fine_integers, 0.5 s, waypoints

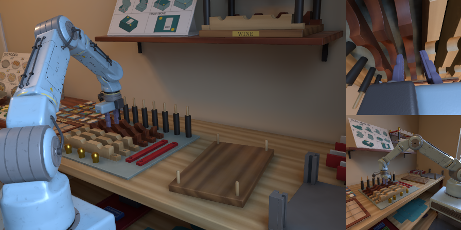R 589 323 77, 0 0 -100, -100 -2 0, 31. Camera -258 -655 492, 74 60 -30, 61 -79 -6
58894,32313,7681,22453,-21970,97,3135

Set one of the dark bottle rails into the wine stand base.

58698,32462,2711,22202,-22197,117,3135
